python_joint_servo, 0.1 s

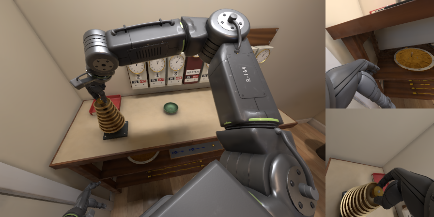R joints 124 31 -106 108 88 -60 56, 509 -23 1052, 0 0 -100, 91 42 0, 19, tips 7 23 104, 15 54 105, 7 55 105, -9 36 47, -18 35 42. L joints -28 21 -8 134 20 -59 31, 336 140 705, 1 -43 -90, -100 -5 2, 81, tips 13 10 103, 18 -89 104, 3 -89 105, -11 -90 102, -24 -88 86. Torso joints 638. Base. Head -33 44. Camera 121 -44 1312, 60 -40 -70, -55 -83 0
right.servo_j([2.160, 0.538, -1.852, 1.877, 1.535, -1.050, 0.978])
right.gripper.move(0.019)
right.move_thumb(0.007, 0.023, 0.104)
right.move_index(0.015, 0.054, 0.105)
right.move_middle(0.007, 0.055, 0.105)
right.move_ring(-0.009, 0.036, 0.047)
right.move_little(-0.018, 0.035, 0.042)
left.servo_j([-0.490, 0.363, -0.142, 2.334, 0.342, -1.024, 0.547])
left.gripper.move(0.081)
left.move_thumb(0.013, 0.010, 0.103)
left.move_index(0.018, -0.089, 0.104)
left.move_middle(0.003, -0.089, 0.105)
left.move_ring(-0.011, -0.090, 0.102)
left.move_little(-0.024, -0.088, 0.086)
torso.move(0.638)
base.move(0.000, 0.000, 0.000)
head.move(-0.585, 0.773)

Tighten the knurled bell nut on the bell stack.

right.servo_j([2.188, 0.505, -1.872, 1.887, 1.501, -1.110, 1.152])
right.gripper.move(0.004)
right.move_thumb(0.023, 0.063, 0.081)
right.move_index(0.017, 0.032, 0.096)
right.move_middle(0.004, 0.033, 0.093)
left.servo_j([-0.492, 0.363, -0.142, 2.335, 0.341, -1.024, 0.547])
